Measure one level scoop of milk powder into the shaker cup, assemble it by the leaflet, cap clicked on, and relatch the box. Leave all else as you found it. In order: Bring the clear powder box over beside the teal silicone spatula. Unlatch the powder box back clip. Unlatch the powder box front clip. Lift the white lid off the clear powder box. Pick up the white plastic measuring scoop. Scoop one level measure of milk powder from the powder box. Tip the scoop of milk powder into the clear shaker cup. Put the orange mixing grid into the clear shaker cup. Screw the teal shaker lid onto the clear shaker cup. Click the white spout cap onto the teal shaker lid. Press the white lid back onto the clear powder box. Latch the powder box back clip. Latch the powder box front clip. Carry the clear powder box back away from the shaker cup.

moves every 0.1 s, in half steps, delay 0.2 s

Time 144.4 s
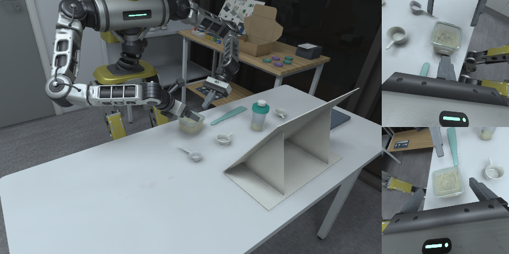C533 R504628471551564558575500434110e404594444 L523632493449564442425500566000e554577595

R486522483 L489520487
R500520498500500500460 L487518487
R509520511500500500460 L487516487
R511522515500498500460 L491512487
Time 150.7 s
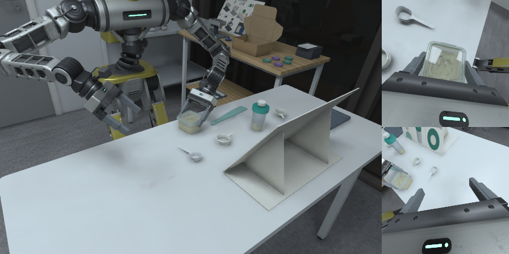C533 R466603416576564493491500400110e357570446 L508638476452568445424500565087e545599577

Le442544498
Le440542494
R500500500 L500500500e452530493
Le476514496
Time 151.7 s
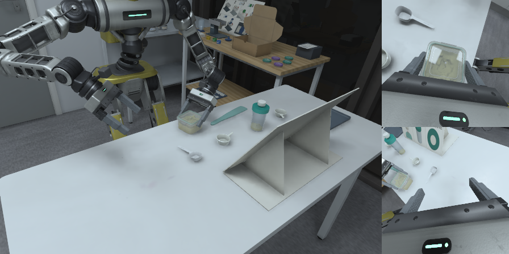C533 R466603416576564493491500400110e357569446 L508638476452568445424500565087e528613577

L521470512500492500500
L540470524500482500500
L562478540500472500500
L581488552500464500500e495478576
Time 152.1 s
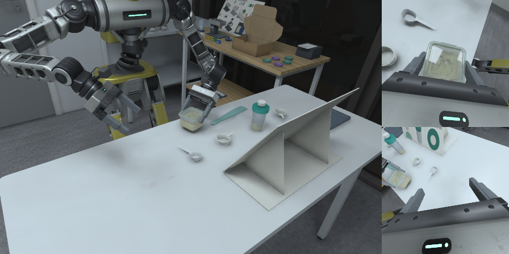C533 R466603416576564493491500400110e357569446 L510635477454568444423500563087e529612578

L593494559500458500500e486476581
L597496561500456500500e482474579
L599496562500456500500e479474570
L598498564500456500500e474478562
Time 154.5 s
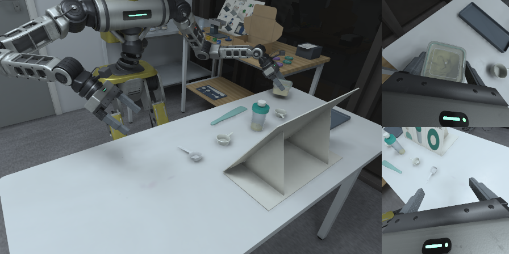C533 R467603416576564493491500400110e357569446 L629633560567568472463499407087e525604603

L500522500500500500500
L498512500
L498506500
hold
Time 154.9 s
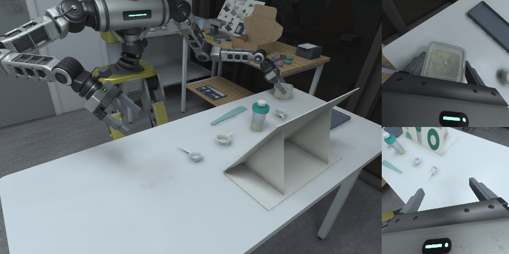C533 R467603416576564493491500400110e357569446 L632638562569568476467500406087e526605600

hold
L500502500500500500523
hold
hold
hold
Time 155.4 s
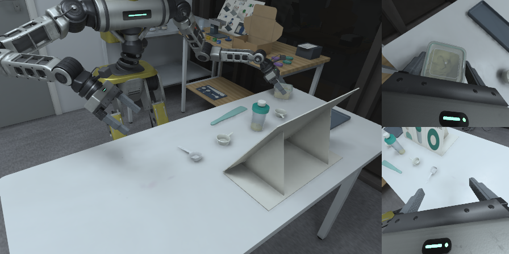C533 R466603416576564493491500400110e357569446 L632638562569568475466500406102e526605600

L496494500
L492484501
L482466504
L471448505e484500517
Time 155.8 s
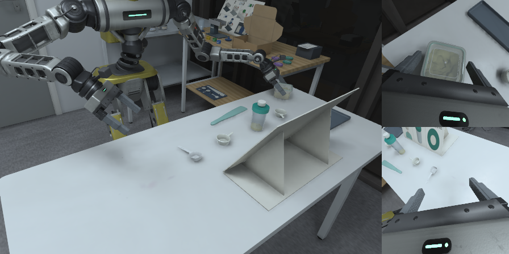C533 R467603416576564493491500400110e357569446 L631638562569568475467500406110e526605600

L462436494
L456430476
L448430453
L442434430
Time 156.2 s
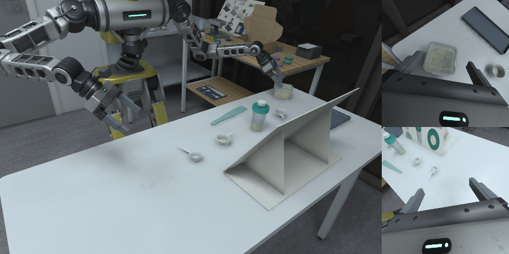C533 R467603416576564493491500400110e357570446 L624626561569568475466500406110e523605604

L440442414
L437448408
L435456405
L433464403
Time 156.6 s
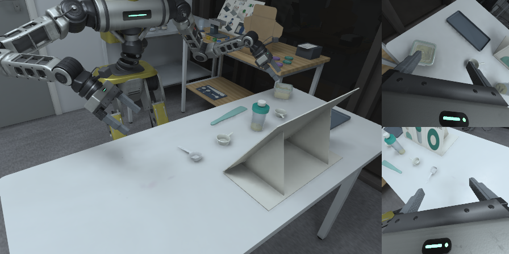C533 R466603416576564493491500400110e357570446 L612613546569568476467500406110e523606602

L433476403e539490468
L435486405e563458494
L447494423e572442505
L463500448e556450501
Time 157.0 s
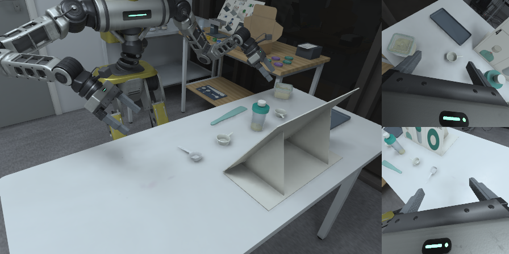C533 R466603416576564493491500400110e357570446 L599606528569568476467500406110e529606594

L479500470e532470497
L491500487e514486497
hold
hold
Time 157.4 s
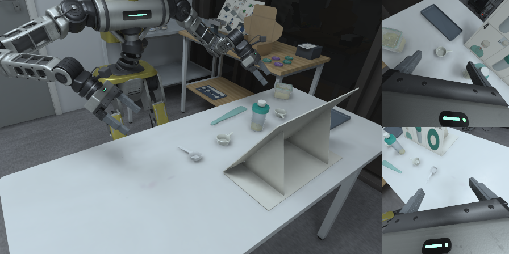C533 R467603416576564493491500400110e357569446 L590605516569568476467500406110e541597594

hold
hold
hold
hold
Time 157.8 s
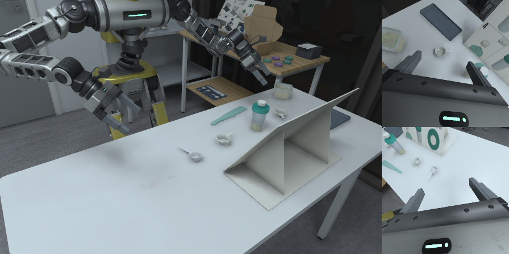C533 R466603416576564493491500400110e357570446 L590605515569568475467500406110e541596595

hold
hold
hold
hold
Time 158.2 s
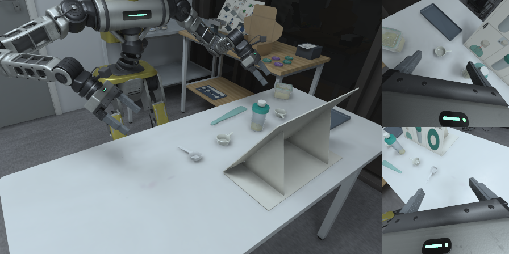C533 R466603416576564493491500400110e357570446 L590605515569568475467500406110e541596595

done
